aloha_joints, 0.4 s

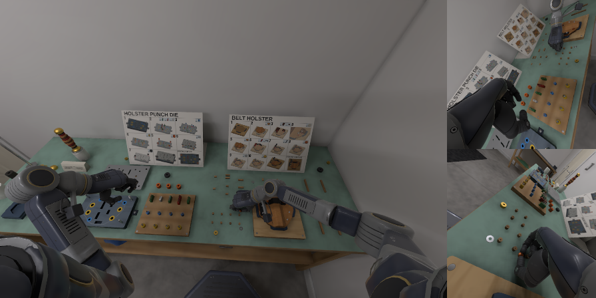R joints 40 48 -107 67 92 -41 -69, 421 -58 -1, 0 0 -100, 5 100 0, 1, tips 17 34 106, 18 57 107, 7 44 67, -10 40 59, -21 40 54. L joints 63 19 -16 109 48 -115 -60, 359 356 233, 0 0 -100, -78 63 0, 10, tips 17 -29 107, 18 -65 108, 6 -44 74, -10 -40 66, -22 -39 59. Torso joints 729. Base. Head 3 48. Camera 112 5 769, 67 3 -74, 5 -100 0
[1.098, 0.338, -0.283, 1.910, 0.837, -2.008, -1.048, 0.11, 0.017, -0.029, 0.107, 0.018, -0.065, 0.108, 0.006, -0.044, 0.074, -0.010, -0.040, 0.066, -0.022, -0.039, 0.059, 0.702, 0.832, -1.863, 1.178, 1.601, -0.724, -1.206, 0.01, 0.017, 0.034, 0.106, 0.018, 0.057, 0.107, 0.007, 0.044, 0.067, -0.010, 0.040, 0.059, -0.021, 0.040, 0.054, 0.729, 0.000, 0.000, 0.000, 0.052, 0.838]

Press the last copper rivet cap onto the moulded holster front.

[1.098, 0.338, -0.282, 1.911, 0.837, -2.008, -1.048, 0.11, 0.017, -0.029, 0.107, 0.018, -0.065, 0.108, 0.006, -0.044, 0.074, -0.010, -0.040, 0.065, -0.021, -0.039, 0.059, 0.733, 0.915, -1.891, 1.300, 1.589, -0.737, -1.093, 0.00, 0.018, 0.038, 0.105, 0.019, 0.053, 0.106, 0.007, 0.044, 0.065, -0.010, 0.041, 0.058, -0.021, 0.040, 0.052, 0.729, 0.000, 0.000, 0.000, 0.054, 0.838]
